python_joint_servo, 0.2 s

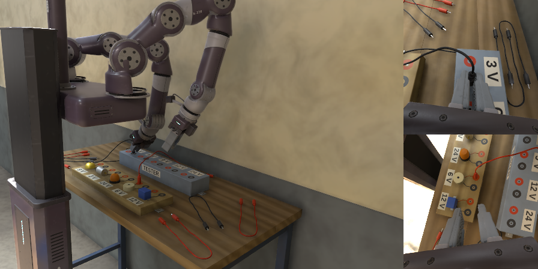R joints 30 45 9 140 -121 -20 156, 214 -204 1023, -20 46 -87, 92 39 -1, 27. L joints -39 78 2 108 -64 42 8, 322 152 909, 7 72 -69, 99 -13 -3, 12. Torso joints 890. Base. Camera -514 -1049 1348, 70 67 -25, 70 -71 5
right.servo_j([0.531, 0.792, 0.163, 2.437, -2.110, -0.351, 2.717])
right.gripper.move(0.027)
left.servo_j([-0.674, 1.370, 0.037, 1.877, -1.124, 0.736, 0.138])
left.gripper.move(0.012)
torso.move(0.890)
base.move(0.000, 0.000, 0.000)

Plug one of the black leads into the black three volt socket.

right.servo_j([0.527, 0.792, 0.160, 2.438, -2.113, -0.352, 2.724])
left.servo_j([-0.667, 1.396, 0.040, 1.852, -1.135, 0.722, 0.141])
left.gripper.move(0.000)
